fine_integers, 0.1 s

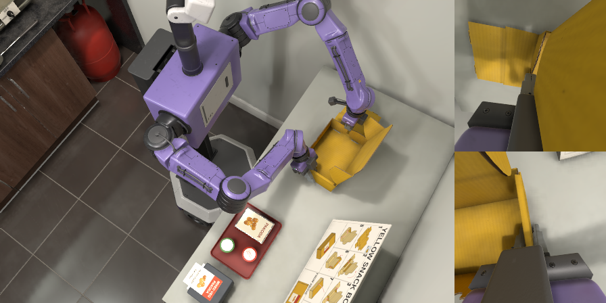R 518 -8 23, 51 -11 -85, -14 -99 4, 15. L 553 225 73, 1 -1 -100, -12 -99 1, 0. Base. Camera 607 -582 1531, -26 31 -91, 86 50 -8
51751,-830,2298,29448,-1891,8234,1508,55328,22493,7273,31301,-1847,113,0,0,0,0

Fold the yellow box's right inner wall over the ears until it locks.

52190,-1227,1396,28948,-1768,8928,1371,55274,22603,6063,31320,-1846,-96,500,-9,0,6
